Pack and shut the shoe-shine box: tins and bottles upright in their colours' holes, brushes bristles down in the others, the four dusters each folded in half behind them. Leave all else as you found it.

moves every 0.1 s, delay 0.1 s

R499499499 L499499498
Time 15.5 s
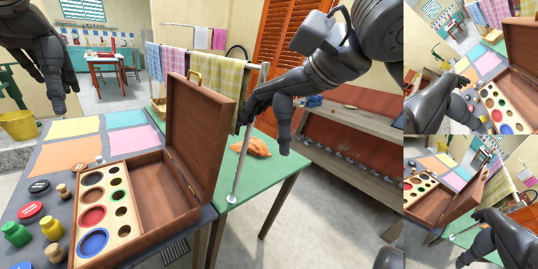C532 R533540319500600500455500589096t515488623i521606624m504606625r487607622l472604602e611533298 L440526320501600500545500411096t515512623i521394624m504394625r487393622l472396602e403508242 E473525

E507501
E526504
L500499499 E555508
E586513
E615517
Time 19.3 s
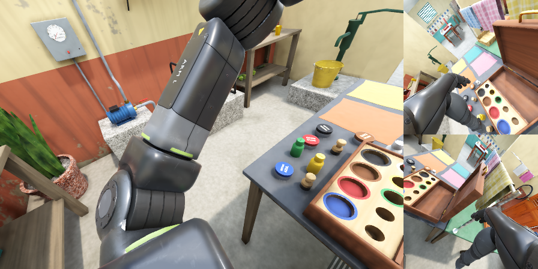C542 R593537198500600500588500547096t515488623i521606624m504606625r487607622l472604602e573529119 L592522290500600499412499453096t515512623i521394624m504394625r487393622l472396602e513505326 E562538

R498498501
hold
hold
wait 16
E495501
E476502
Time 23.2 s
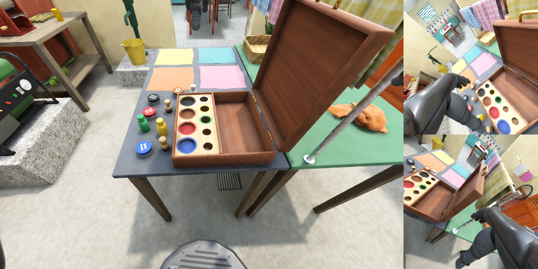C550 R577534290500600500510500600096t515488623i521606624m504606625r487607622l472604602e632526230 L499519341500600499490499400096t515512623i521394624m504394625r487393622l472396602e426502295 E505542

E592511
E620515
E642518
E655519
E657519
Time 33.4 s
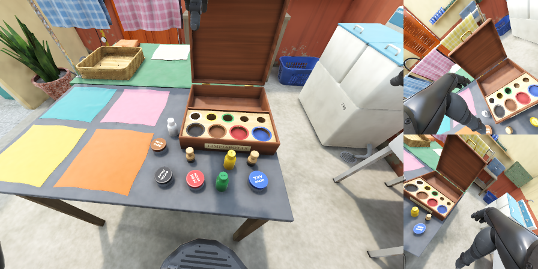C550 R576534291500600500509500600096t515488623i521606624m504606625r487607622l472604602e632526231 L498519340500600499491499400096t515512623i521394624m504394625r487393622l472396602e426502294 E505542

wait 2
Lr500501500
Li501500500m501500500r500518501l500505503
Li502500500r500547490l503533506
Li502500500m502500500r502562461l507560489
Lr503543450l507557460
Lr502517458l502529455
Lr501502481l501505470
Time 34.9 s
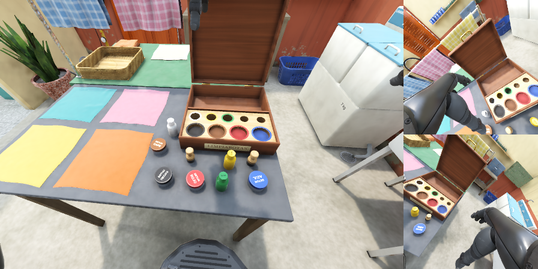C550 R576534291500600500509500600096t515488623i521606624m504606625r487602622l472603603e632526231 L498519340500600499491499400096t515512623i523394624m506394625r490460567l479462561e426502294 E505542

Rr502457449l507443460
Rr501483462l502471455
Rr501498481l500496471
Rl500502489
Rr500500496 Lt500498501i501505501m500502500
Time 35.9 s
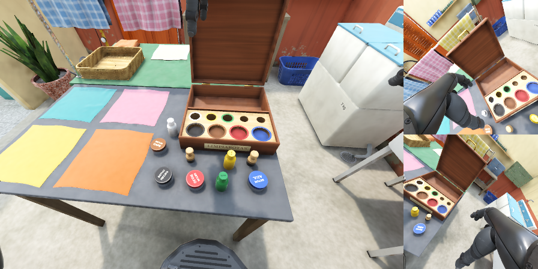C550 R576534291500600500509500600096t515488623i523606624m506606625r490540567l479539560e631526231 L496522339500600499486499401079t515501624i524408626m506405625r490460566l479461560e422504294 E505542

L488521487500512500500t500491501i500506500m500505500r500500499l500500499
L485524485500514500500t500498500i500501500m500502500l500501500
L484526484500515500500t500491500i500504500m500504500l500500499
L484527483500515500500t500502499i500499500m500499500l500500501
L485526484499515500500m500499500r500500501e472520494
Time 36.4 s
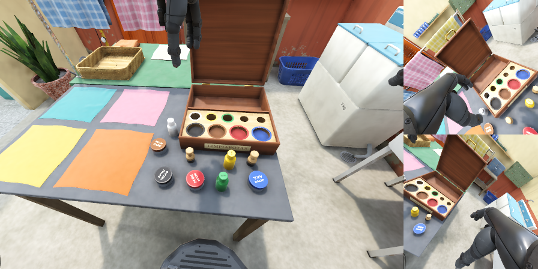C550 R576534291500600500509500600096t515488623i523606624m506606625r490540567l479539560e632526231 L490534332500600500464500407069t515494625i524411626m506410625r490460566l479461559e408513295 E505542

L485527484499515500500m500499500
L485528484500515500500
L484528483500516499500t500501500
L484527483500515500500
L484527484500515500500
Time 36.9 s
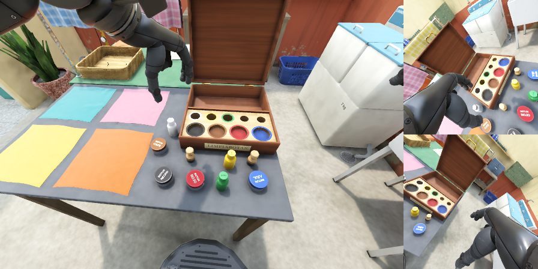C550 R576533291500600500509500600096t515488623i523606624m506606625r490540567l479539560e632526231 L482550324500600500439500421071t515496624i524410626m506409625r490460566l479461560e393526291 E505542

L485527484499515500500
L485527484499515500500
L486526485500515500500e480518483
L488525486500516500500
L490522488500515500500
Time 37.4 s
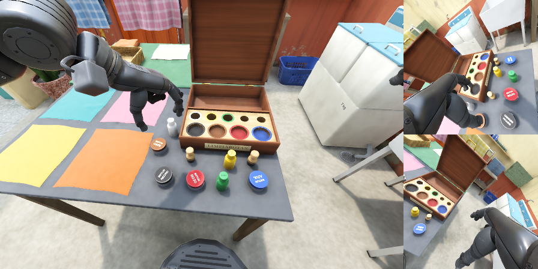C550 R576533291500600500509500600096t515488623i523606624m506606625r490540567l479539560e632526231 L475565315500600500419500441072t515497624i524410626m506409625r490460566l479461560e381538283 E505542

L491524489500513500500
L491528489500510500500
L492534488499507500500
L493537487500505500500
L495536489500504500500
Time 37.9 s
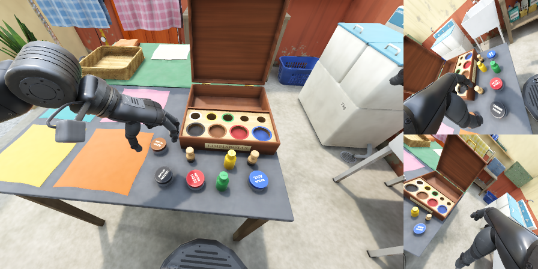C550 R576533291500600500509500600096t515488623i523606624m506606625r490540567l479539560e632526231 L470580309500600500408500460072t515497624i524410626m506409625r490460566l479461560e375546276 E505542

L497532492500503500500
L499527494500503500500
L499521495e497504495
L499515497500501500500
L499509498500501500500
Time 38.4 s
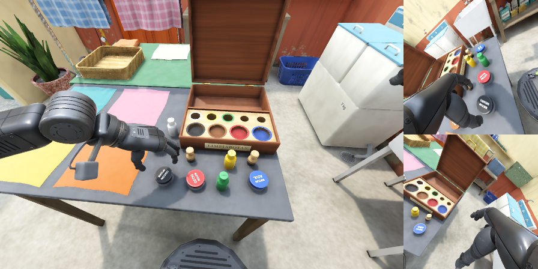C550 R576534291500600500509500600096t515488623i523606624m506606625r490540567l479539560e632526231 L468596305500600500406500465072t515497624i524410626m506409625r490460566l479461560e372553272 E505542

L500505498
hold
hold
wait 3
L499498500
hold
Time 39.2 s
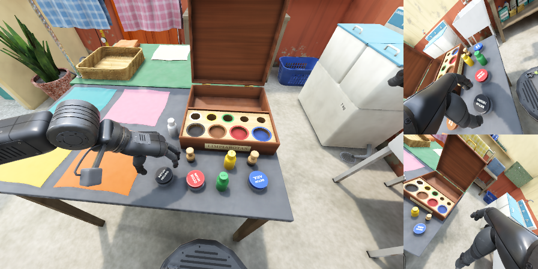C550 R576534291500600500509500600096t515488623i523606624m506606625r490540567l479539560e632526232 L468599304500600500406500466072t515497624i524410626m506409625r490460566l479461560e372553272 E505542

hold
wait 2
R498500500500500501500
R495501500500499503500
R491503501500498506500
R487505501500498509500
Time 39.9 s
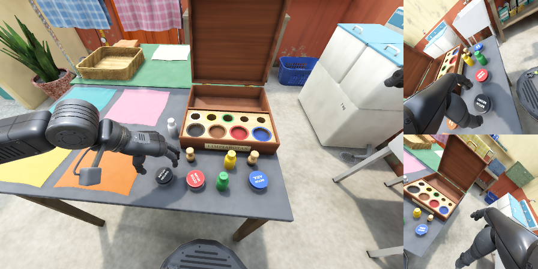C550 R575534291497600500508501600096t515488623i523606624m506606625r490540567l479539560e632527232 L468599304500600500406500466072t515497624i524410626m506409625r490460566l479461560e372553272 E505542

R483506500499498512500
R479505499499497514500
R476505499499497517500
R472505498498498520500
R470503496496498523500
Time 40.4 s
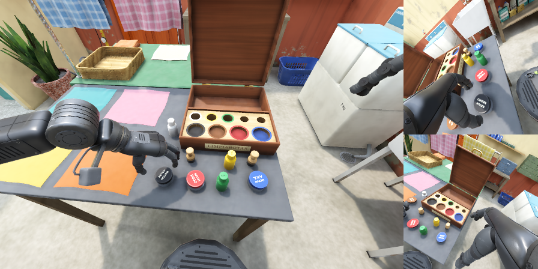C550 R563538291471596497503504600096t515488623i523606624m506606625r490540567l479539560e633531231 L468599304500600500406500466072t515497624i524410626m506409625r490460566l479461560e372553272 E505542

R468499494495498526500
R466495492494499529500
R467491491493500531500
R469487490491500534500
R472481490488501536500
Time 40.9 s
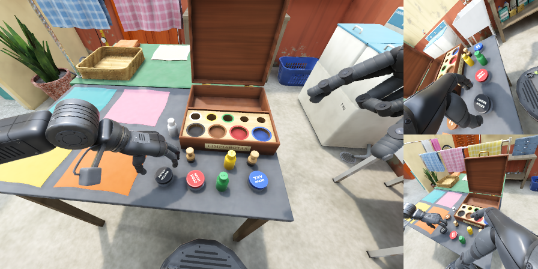C550 R544535287428568487496514599096t515488623i523606624m506606625r490540567l479539560e635537229 L468599304500600500406500466072t515497624i524410626m506409625r490460566l479461560e372553272 E505542

R476476491486503539500
R482471494484504540500
R490467497482504541500
R498465501480505542500
R506465506477506544500
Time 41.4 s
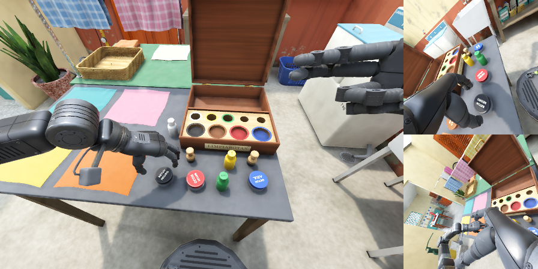C550 R533517283401497484483536592096t515488623i523606624m506606625r490540567l479539560e637546223 L468599304500600500406500466072t515497624i524410626m506409625r490460566l479461560e372553272 E505542

R514467513476506544500
R522471522472506545500
R527478530465505547500
R525488537457500547500
R519499542452495547500
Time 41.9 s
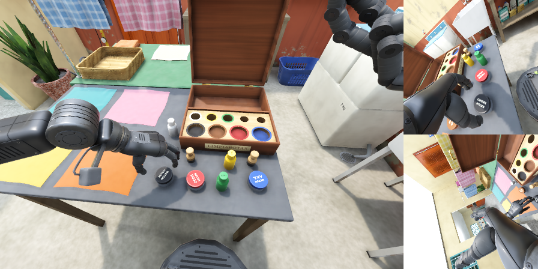C550 R545500296439423519452555568096t515488623i523606624m506606625r490540567l479539560e637550218 L468599304500600500406500466072t515497624i524410626m506409625r490460566l479461560e372553272 E505542

R514511544450494546500
R511523543449495545500
R508535540449497543500
R505544534450499540500
R501551527450501539500
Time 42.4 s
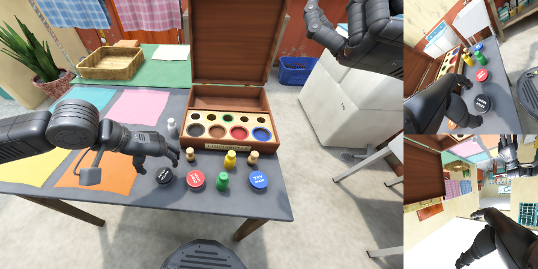C550 R554512321497447585406531516096t515488623i523606624m506606625r490540567l479539560e636546228 L468599304500600500406500466072t515497624i524410626m506409625r490460566l479461560e372553272 E505542

R497556519451503536500
R494559511452505533500
R491558502454507530500
R490556494456509526500
R489552487458510523500
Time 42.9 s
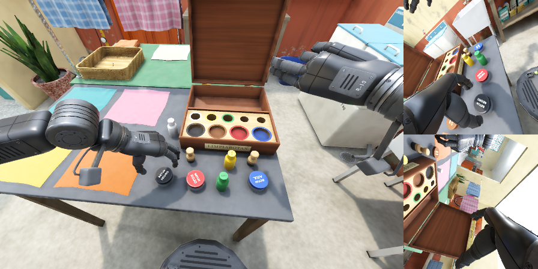C550 R552546328513537592404482520096t515488623i523606624m506606625r490540567l479539560e635544238 L468599304500600500406500466072t515497624i524410626m506409625r490460566l479461560e372553271 E505542

R488547482460510519500
R489541478464510516500
R490536476466511513500
R490530475469510510500
R491524476473509508500
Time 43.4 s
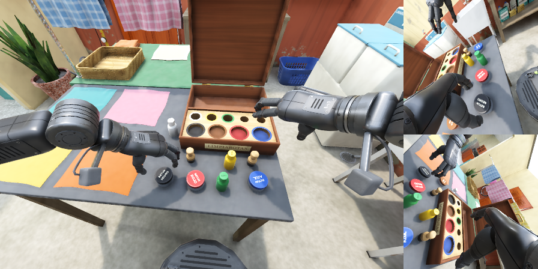C550 R546572315506589544419479554096t515488623i523606624m506606625r490540567l479539560e633544246 L468599304500600500406500466072t515497624i524410626m506409625r490460566l479461560e372553271 E505542

R493520477476508506500
R495515479480507504500
R495511482484506502500
R496508486488504501500
R498506490491503501500
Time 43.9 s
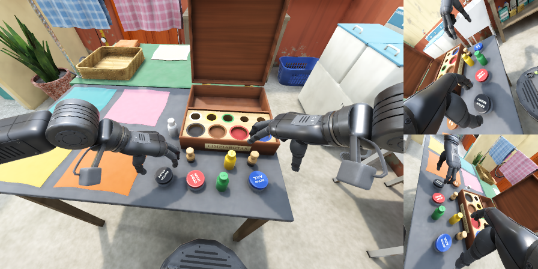C550 R542582303501600507428496570096t515488623i523606624m506606625r490540567l479539560e631544251 L468599304500600500406500466072t515497624i524410626m506409625r490460566l479461560e372553271 E505542

R499503494495502501500
hold
hold
R500499499
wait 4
R500498499
hold
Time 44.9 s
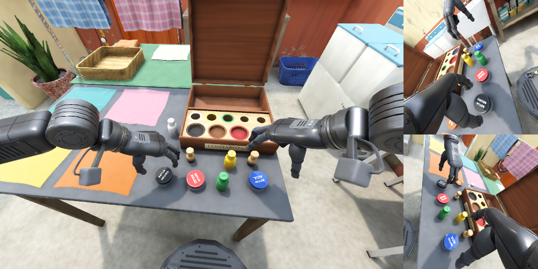C550 R542583300500600500430500571096t515488623i523606624m506606625r490540567l479539560e631544252 L468599304500600500406500466072t515497624i524410626m506409625r490460566l479461560e372553271 E505542

hold
hold
R500502499t500505501i500492501m500495500 L500500500t500497500m500501500
R500505499t500510501i500486501m500489500 L500502500t500491500i500503500m500504500r500500499l500500499
R500508499t500511501i501486501m500488500 L500504499t500499500i500501500m500502500
R500510499t500512500i501496500m500488500 L500505499i500501500m500501500
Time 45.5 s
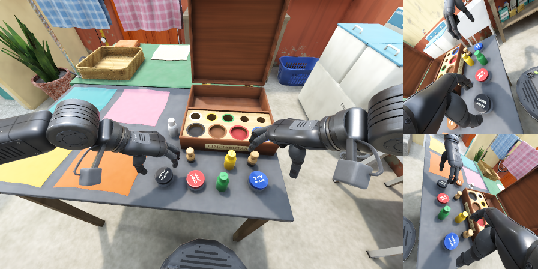C550 R542584300500600500430500571091t515493624i523597626m506601625r490540567l479539560e631544252 L468600305500600500406500466068t515493624i524411626m506410625r490460566l479461560e372553271 E505542

R500513500t500505500i500496500m500495500 L501506499
R500517500t500505500m500495500 L501507499r500500501
R500520499t500511501i499494500m500495500r500501498l500500499 L500508499
R500522499t500502500i500499500m500498500r500500499 L500510499
R500522499 L500512500
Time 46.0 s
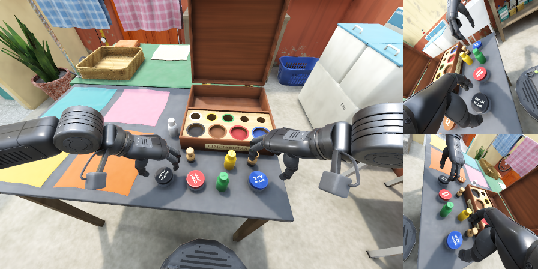C550 R542593300500600500430500571067t515506625i523588626m506588625r490540566l479539560e631548252 L468604304500600500406500466068t515495624i524412626m506412625r490460566l478461559e372555271 E505542

R500523499500500500500 L501512500
R500523499 L501511500
R500522499 L500511499
R500520499 L500509499
R500518500 L500508499
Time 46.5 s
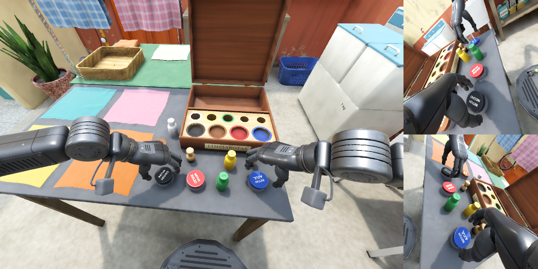C550 R542605300500600500430500571068t515505624i524588626m506588625r490540566l478539559e631553252 L469610304500600500406500466068t515495624i524412626m506412625r490460566l478461559e372557272 E505542

R500515499 L500506500
R500512499 L500505500
R500509500e500500501 L500504499
R500506500 L500503499
hold
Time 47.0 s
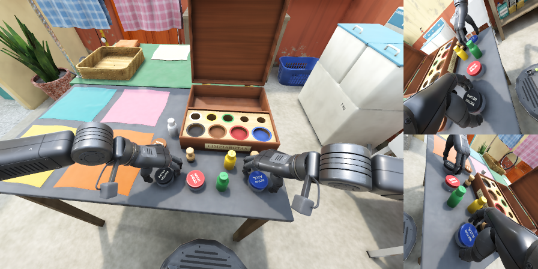C550 R542614300500600500430500571068t515505624i524588626m506588625r490540566l478539559e631556252 L469614304500600500406500466068t515495624i524412626m506412625r490460566l478461559e372559272 E505542

R500500499
hold
hold
Rt500505500i500496500m500495500 Lt500494500i500504500m500505500
hold
Rt500505500i500496500m500495500 Lt500494500i500504500m500505500
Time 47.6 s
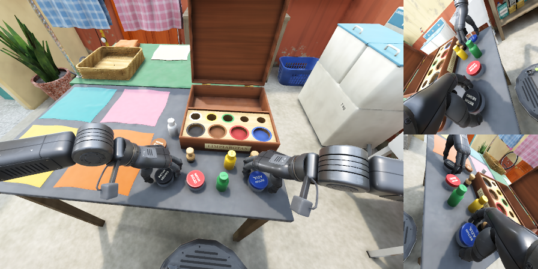C550 R542614300500600500430500571063t515507624i524586626m506586625r490540566l478539559e631556252 L469614304500600500406500466063t515492624i524414626m506414625r490460566l478461559e372559272 E505542

Rt500505500i500496500m500495500 Lt500495500i500504500m500505500
Rt500505500i500496500m500495500 Lt500496500i500504500m500505500
Rt500504500i500495500m500495500 Lt500496500i500505500m500505500
Rt500499500i500495500m501500500 Lt500501500i500505500m500500499
Ri500495500 Li500505500
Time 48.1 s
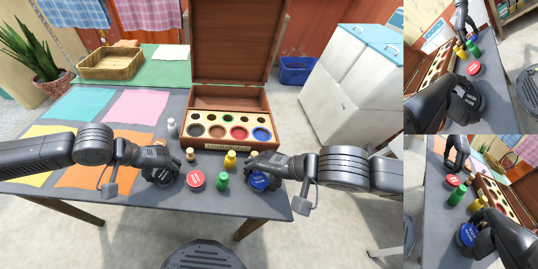C550 R542614300500600500430500571052t515513624i524580626m506580626r490540566l478539559e631556252 L469614304500600500406500466052t515487624i524420626m506420626r490460566l478461559e372559272 E505542

Rt500504500i500499500m500498500 Lt500497500i500501500m500502500
Rt500512499i500497499m499494499r500501498l501500499 Lt500489499i500503499m500505499r500500498l501500499
Rt501519498i499494499m499491498r500500497l501500497 Lt501482498i499506499m500508499r500500497l501500497
Rt501518498i499492499 Lt501481498i499508499m500509499
Rt501518497i499491499m500490498r500500497l501500497 Li499509499m500510498r500500497l501500497
Ri499490499r500500497 Lr500500497
